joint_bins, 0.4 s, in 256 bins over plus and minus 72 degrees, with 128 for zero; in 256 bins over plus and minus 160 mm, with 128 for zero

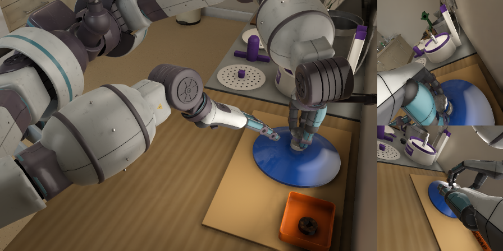R joints -37 112 91 131 87 -63 27, 616 -171 68, 1 0 -100, 76 64 1, 35, tips 73 128 92, 38 177 120, 6 190 126. L joints 155 1 -114 70 114 -116 166, 782 -55 86, 0 0 -100, 31 -95 0, 42, tips 21 -26 153, 30 -89 154, 5 -88 154. Torso joints 227. Base. Camera 786 -791 676, -29 71 -64, 93 38 -1

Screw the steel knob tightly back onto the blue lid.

128 128 128 128 128 128 128 75 128 128 128 128 128 128 128 128 128 128 128 128 128 128 128 128 52 130 105 123 127 140 125 129 133 126 128 128 128 128
